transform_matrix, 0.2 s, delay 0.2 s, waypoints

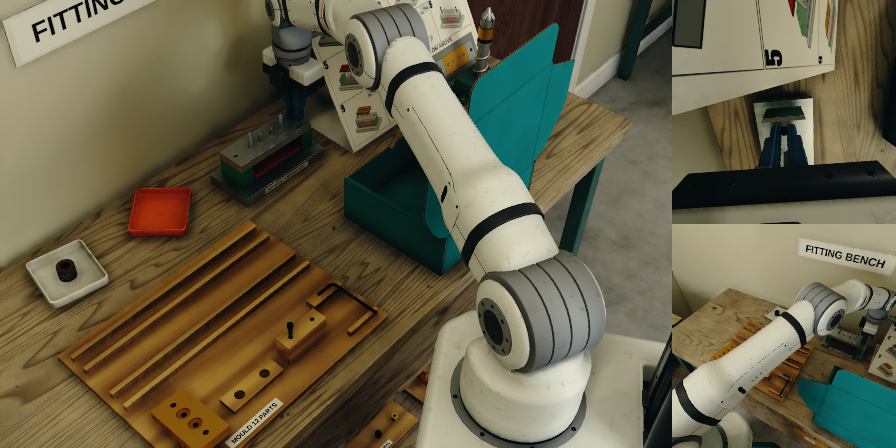R 509 -586 943, 0 -1 -100, -87 50 0, 8. Base. Camera 137 646 1913, 17 -69 -70, -97 -23 0
matrix: -0.496 -0.869 -0.001 0.509 -0.868 0.496 -0.006 -0.586 0.005 -0.002 -1.000 0.943; gripper: 0.008
base: 0.000 0.000 0.000

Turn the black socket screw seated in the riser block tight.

matrix: -0.652 -0.758 -0.002 0.508 -0.758 0.652 -0.005 -0.585 0.005 -0.002 -1.000 0.944; gripper: 0.000
base: 0.001 0.000 -0.001
